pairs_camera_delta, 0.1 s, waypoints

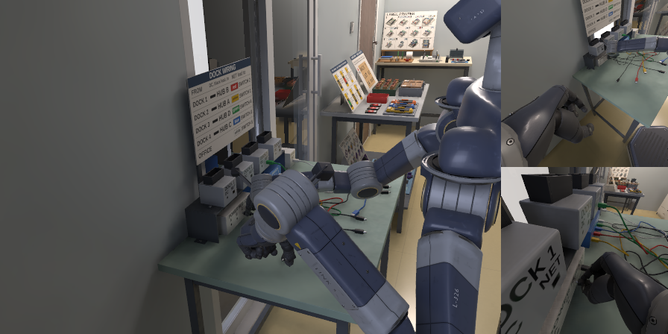R -13 156 1412, -43 71 56, 45 -36 81, 0, tips 9 45 121, 15 64 128, 6 45 62, -10 43 56, -22 42 50. L 55 162 756, 34 75 57, 64 26 -72, 14, tips 15 -26 124, 16 -68 126, 6 -43 74, -10 -41 66, -21 -39 59. Base. Camera 714, -6 -92 -38

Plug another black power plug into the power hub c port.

R: position x=+0 y=+1 z=-1 rotation rx=+0.1 ry=-1.4 rz=+0.2 thumb thumb_x=+9 thumb_y=+21 thumb_z=-10 index index_x=+9 index_y=-41 index_z=-19 middle middle_x=+0 middle_y=+0 middle_z=+1 ring ring_x=+0 ring_y=+0 ring_z=+0 little little_x=+0 little_y=+0 little_z=+0 | L: position x=-2 y=+1 z=+1 rotation rx=-0.1 ry=+0.0 rz=-0.1 grip=+1 thumb thumb_x=+0 thumb_y=+0 thumb_z=+0 index index_x=+0 index_y=+0 index_z=+0 middle middle_x=+0 middle_y=+0 middle_z=+0 ring ring_x=+0 ring_y=+0 ring_z=-1 little little_x=+0 little_y=+0 little_z=+0 | base forward=+0 left=+0 turn_left=+0.0
